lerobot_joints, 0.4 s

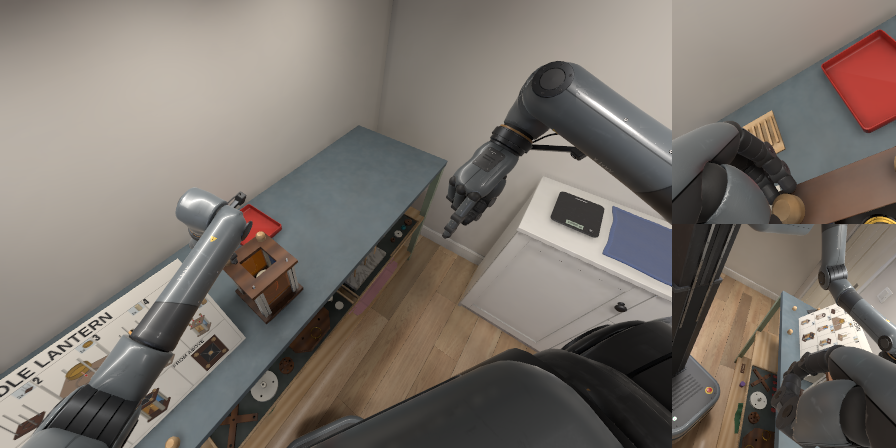R joints -15 80 27 116 122 -99 -74, 369 -394 406, -2 -3 -100, -17 98 -3, 0, tips 35 77 94, 30 110 121, 6 40 65, -13 37 60. L joints 32 15 -35 84 12 -98 82, 594 102 202, -23 -22 -95, -70 -64 32, 31, tips 17 -23 124, 26 -71 125, 6 -71 124, -13 -40 66. Torso joints 898. Base. Camera 123 -29 799, 61 -23 -76, -35 -94 0
{"right_j1.pos": -14.9, "right_j2.pos": 79.6, "right_j3.pos": 26.8, "right_j4.pos": 115.6, "right_j5.pos": 122.3, "right_j6.pos": -99.3, "right_j7.pos": -74.4, "right_grip.pos": 0, "right_thumb_x.pos": 35.2, "right_thumb_y.pos": 77.4, "right_thumb_z.pos": 94.4, "right_index_x.pos": 29.5, "right_index_y.pos": 110.1, "right_index_z.pos": 120.6, "right_middle_x.pos": 5.6, "right_middle_y.pos": 40.4, "right_middle_z.pos": 64.9, "right_ring_x.pos": -13.0, "right_ring_y.pos": 37.1, "right_ring_z.pos": 59.9, "left_j1.pos": 32.3, "left_j2.pos": 14.7, "left_j3.pos": -35.4, "left_j4.pos": 84.0, "left_j5.pos": 12.4, "left_j6.pos": -97.7, "left_j7.pos": 81.7, "left_grip.pos": 32, "left_thumb_x.pos": 17.3, "left_thumb_y.pos": -23.3, "left_thumb_z.pos": 123.9, "left_index_x.pos": 25.7, "left_index_y.pos": -70.6, "left_index_z.pos": 124.8, "left_middle_x.pos": 5.6, "left_middle_y.pos": -70.7, "left_middle_z.pos": 124.3, "left_ring_x.pos": -13.1, "left_ring_y.pos": -40.4, "left_ring_z.pos": 66.5, "t1.pos": 897.6, "forward.pos": 0.0, "left.pos": 0.0, "turn_left.pos": 0.0}

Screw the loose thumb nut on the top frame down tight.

{"right_j1.pos": -14.9, "right_j2.pos": 79.5, "right_j3.pos": 26.8, "right_j4.pos": 115.4, "right_j5.pos": 122.3, "right_j6.pos": -99.3, "right_j7.pos": -74.6, "right_grip.pos": 0, "right_thumb_x.pos": 35.2, "right_thumb_y.pos": 77.3, "right_thumb_z.pos": 94.4, "right_index_x.pos": 29.4, "right_index_y.pos": 110.1, "right_index_z.pos": 120.6, "right_middle_x.pos": 5.6, "right_middle_y.pos": 40.4, "right_middle_z.pos": 64.8, "right_ring_x.pos": -12.7, "right_ring_y.pos": 37.1, "right_ring_z.pos": 59.8, "left_j1.pos": 32.7, "left_j2.pos": 14.4, "left_j3.pos": -35.6, "left_j4.pos": 83.3, "left_j5.pos": 12.2, "left_j6.pos": -98.3, "left_j7.pos": 82.0, "left_grip.pos": 29, "left_thumb_x.pos": 17.3, "left_thumb_y.pos": -26.8, "left_thumb_z.pos": 123.9, "left_index_x.pos": 25.2, "left_index_y.pos": -67.1, "left_index_z.pos": 124.8, "left_middle_x.pos": 5.6, "left_middle_y.pos": -67.8, "left_middle_z.pos": 124.3, "left_ring_x.pos": -13.1, "left_ring_y.pos": -40.4, "left_ring_z.pos": 66.6, "t1.pos": 897.6, "forward.pos": 0.0, "left.pos": 0.0, "turn_left.pos": 0.0}
